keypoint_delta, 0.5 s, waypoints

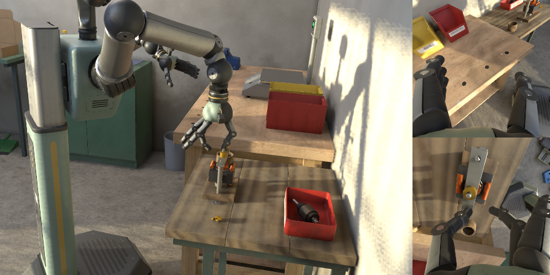R 58 482 1173, 2 100 -1, -99 2 -17, 31, tips 0 -26 146, 23 101 131, 0 22 146, -23 103 129. L -80 416 1793, 67 48 -56, -72 25 -65, 126, tips 0 76 145, 23 -74 147, 0 -74 147, -23 -74 147. Camera 621, 2 36 93, 100 -5 0

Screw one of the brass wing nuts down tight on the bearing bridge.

R497500504481500498511499502t500516495i500502498m500503501r500500500 L498500501501499499501499499
